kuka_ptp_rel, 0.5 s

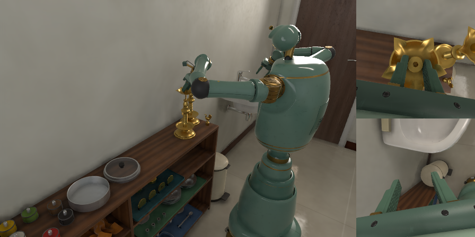R joints 71 115 -66 130 -111 65 73, 358 -482 1076, 50 -2 -86, -81 -37 -46, 56. L joints 102 52 -85 115 -142 98 31, 539 227 1113, 54 -1 -84, -4 -100 -1, 27. Torso joints 347. Base. Camera -288 1341 1621, 55 -70 -45, -78 -63 2

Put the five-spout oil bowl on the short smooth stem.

R: PTP_REL {A1 0.01, A2 0.02, A3 0.04, A4 0.08, A5 -0.03, A6 0.04, A7 0.06}
L: PTP_REL {A1 -0.28, A2 -0.37, A3 -0.56, A4 0.49, A5 -0.53, A6 0.51, A7 0.50}
L: GRIP(0.0)
